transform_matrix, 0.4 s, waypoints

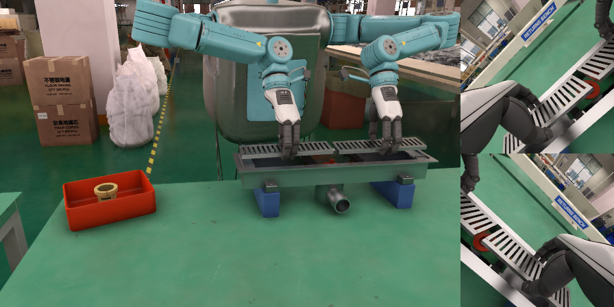R 461 -113 142, -9 2 -100, 98 -17 -9, 46, tips 15 16 125, 22 76 126, 4 76 126. L 502 113 141, -9 2 -100, -98 19 9, 46, tips 15 -16 124, 21 -76 125, 4 -77 125. Base. Camera 1185 -457 438, -90 26 -36, 28 96 -1
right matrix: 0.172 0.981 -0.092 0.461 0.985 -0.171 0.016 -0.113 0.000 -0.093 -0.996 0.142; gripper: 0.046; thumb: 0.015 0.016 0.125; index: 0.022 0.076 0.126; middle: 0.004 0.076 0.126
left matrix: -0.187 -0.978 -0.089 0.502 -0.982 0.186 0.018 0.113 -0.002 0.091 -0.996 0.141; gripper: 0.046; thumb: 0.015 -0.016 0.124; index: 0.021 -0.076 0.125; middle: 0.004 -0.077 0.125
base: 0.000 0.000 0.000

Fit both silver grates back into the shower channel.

right matrix: 0.179 0.980 -0.090 0.462 0.984 -0.178 0.018 -0.109 0.001 -0.091 -0.996 0.138; gripper: 0.031; thumb: 0.017 0.039 0.120; index: 0.021 0.061 0.123; middle: 0.004 0.067 0.124
left matrix: -0.179 -0.980 -0.087 0.501 -0.984 0.178 0.018 0.109 -0.002 0.089 -0.996 0.138; gripper: 0.031; thumb: 0.017 -0.038 0.120; index: 0.020 -0.061 0.122; middle: 0.004 -0.068 0.123
